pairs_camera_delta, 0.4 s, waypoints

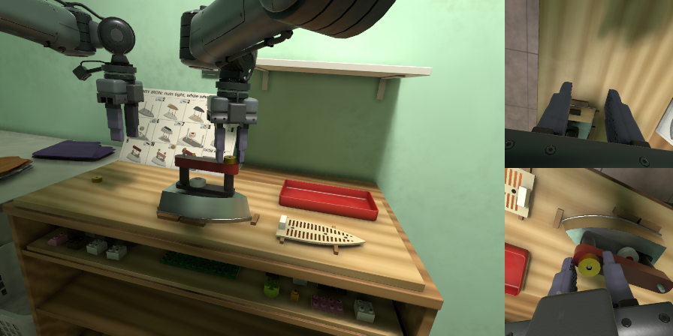R -48 -26 570, -7 95 31, -94 4 -33, 35. L -302 -81 629, -7 95 32, 23 -29 93, 42. Base. Camera 321, 7 -95 -31

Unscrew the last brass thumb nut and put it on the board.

R: position x=+0 y=+0 z=+0 rotation rx=-0.2 ry=+2.6 rz=+0.9 grip=-35 | L: position x=+0 y=+0 z=+0 | base forward=+0 left=+0 turn_left=+0.0
